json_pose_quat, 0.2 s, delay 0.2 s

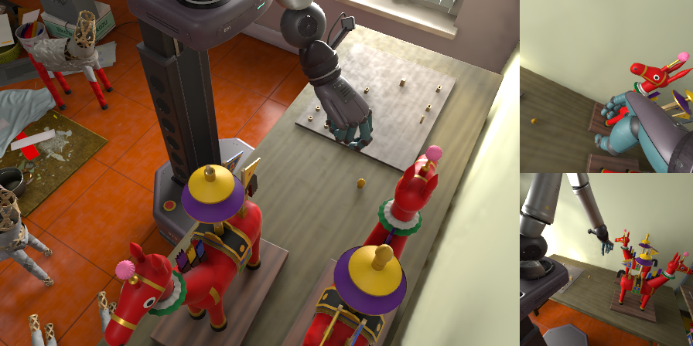R 518 -92 1036, 0 1 -100, 100 -6 0, 37, tips 15 21 124, 24 73 126, 7 73 125, -10 40 66, -21 39 60. Base. Camera 734 -622 1672, -37 45 -81, 77 63 0
{"arm": {"position": [0.518, -0.092, 1.036], "rotation": [0.004, -0.729, -0.685, -0.005], "gripper": 0.037, "thumb": [0.015, 0.021, 0.124], "index": [0.024, 0.073, 0.126], "middle": [0.007, 0.073, 0.125], "ring": [-0.010, 0.040, 0.066], "little": [-0.021, 0.039, 0.060]}, "base": [0.000, 0.000, 0.000]}

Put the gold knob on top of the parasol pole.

{"arm": {"position": [0.569, -0.056, 0.941], "rotation": [0.000, -0.689, -0.724, -0.004], "index": [0.024, 0.072, 0.125], "little": [-0.022, 0.039, 0.060]}}
